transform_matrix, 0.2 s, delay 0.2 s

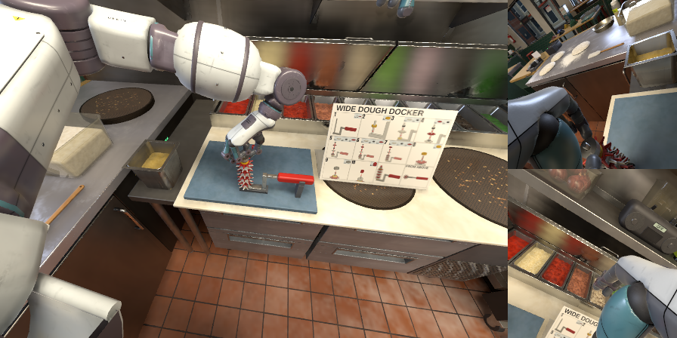R 682 -125 1461, 0 0 -100, 100 0 0, 119, tips 21 -14 152, 30 130 154, 6 130 155. L 557 156 1082, -1 -1 -100, 68 -73 0, 15, tips 25 -33 134, 26 -81 136, 9 -56 79. Base. Head 14 48. Camera 155 20 1502, 65 17 -74, 25 -97 0
right matrix: 0.000 1.000 -0.004 0.682 1.000 0.000 0.002 -0.125 0.002 -0.004 -1.000 1.461; gripper: 0.119; thumb: 0.021 -0.014 0.152; index: 0.030 0.130 0.154; middle: 0.006 0.130 0.155
left matrix: 0.731 0.682 -0.011 0.557 0.682 -0.731 -0.006 0.156 -0.012 -0.003 -1.000 1.082; gripper: 0.015; thumb: 0.025 -0.033 0.134; index: 0.026 -0.081 0.136; middle: 0.009 -0.056 0.079
base: 0.000 0.000 0.000
head: 0.253 0.833

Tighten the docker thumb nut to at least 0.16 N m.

left matrix: 0.531 0.847 -0.009 0.556 0.847 -0.532 -0.008 0.155 -0.011 -0.003 -1.000 1.082; gripper: 0.019; thumb: 0.025 -0.029 0.134; index: 0.025 -0.084 0.135
head: 0.252 0.830
